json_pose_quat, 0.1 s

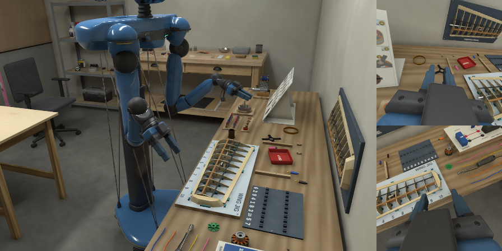R 476 -419 196, 70 -1 -72, 0 -100 1, 60. L 467 329 206, 94 0 -34, 0 -100 0, 24. Base. Camera 1102 -1231 752, -51 76 -40, 83 55 -2
{"right": {"position": [0.476, -0.419, 0.196], "rotation": [0.005, 0.926, 0.005, 0.377], "gripper": 0.060}, "left": {"position": [0.467, 0.329, 0.206], "rotation": [0.000, -0.819, 0.001, -0.573], "gripper": 0.024}, "base": [0.000, 0.000, 0.000]}

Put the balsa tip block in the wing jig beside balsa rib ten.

{"right": {"position": [0.472, -0.420, 0.198], "rotation": [-0.001, 0.924, -0.001, 0.383]}, "left": {"position": [0.467, 0.330, 0.206], "rotation": [0.001, -0.820, 0.001, -0.573]}}
